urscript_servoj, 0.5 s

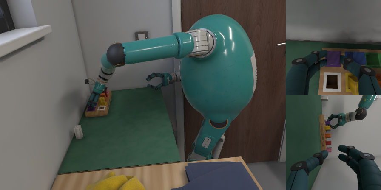R joints -13 12 -23 121 73 -20 -69, 367 -28 889, 75 66 2, -2 -1 100, 23, tips 0 -20 146, 12 19 147, -12 20 147. L joints 86 58 -95 93 -126 62 4, 597 285 868, 50 23 -84, 42 -91 0, 23, tips 0 20 146, 12 -20 146, -12 -20 147. Torso joints 484. Base. Camera -184 1209 1415, 40 -82 -41, -91 -40 -10
servoj([-0.2195, 0.2013, -0.4018, 2.1160, 1.2798, -0.3532, -1.2004]) # right
rq_move(209) # right
set_thumb([0.000, -0.020, 0.146]) # right
set_index([0.012, 0.019, 0.147]) # right
set_middle([-0.012, 0.020, 0.147]) # right
servoj([1.4954, 1.0129, -1.6524, 1.6150, -2.2008, 1.0750, 0.0745]) # left
rq_move(209) # left
set_thumb([0.000, 0.020, 0.146]) # left
set_index([0.012, -0.020, 0.146]) # left
set_middle([-0.012, -0.020, 0.147]) # left
set_torso([0.484])
set_base([0.000, 0.000, 0.0000])

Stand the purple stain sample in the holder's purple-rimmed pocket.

servoj([-0.2192, 0.2010, -0.4015, 2.1170, 1.2788, -0.3535, -1.2000]) # right
set_thumb([0.000, -0.021, 0.146]) # right
set_index([0.012, 0.020, 0.147]) # right
servoj([1.4918, 1.0109, -1.6500, 1.6119, -2.2044, 1.0738, 0.0741]) # left
rq_move(238) # left
set_thumb([0.000, 0.007, 0.141]) # left
set_index([0.012, -0.010, 0.144]) # left
set_middle([-0.012, -0.008, 0.143]) # left
